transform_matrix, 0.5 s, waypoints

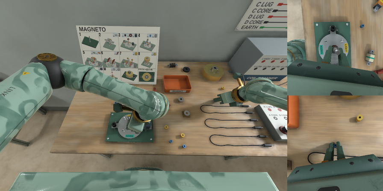R 475 -396 19, 40 9 -91, 24 -97 0, 11. L 330 57 64, 12 40 -91, 96 -28 1, 20. Base. Head 0 55. Camera 140 0 538, 57 0 -82, 0 -100 0
right matrix: 0.884 0.237 0.404 0.475 0.217 -0.972 0.094 -0.396 0.415 0.005 -0.910 0.019; gripper: 0.011
left matrix: 0.249 0.961 0.121 0.330 0.874 -0.277 0.400 0.057 0.418 0.006 -0.909 0.064; gripper: 0.020
base: 0.000 0.000 0.000
head: 0.000 0.962

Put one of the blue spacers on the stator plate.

right matrix: 0.875 0.266 0.404 0.472 0.244 -0.964 0.107 -0.389 0.418 0.005 -0.908 0.037; gripper: 0.000
left matrix: 0.243 0.963 0.118 0.330 0.875 -0.270 0.401 0.057 0.418 0.006 -0.908 0.081; gripper: 0.031
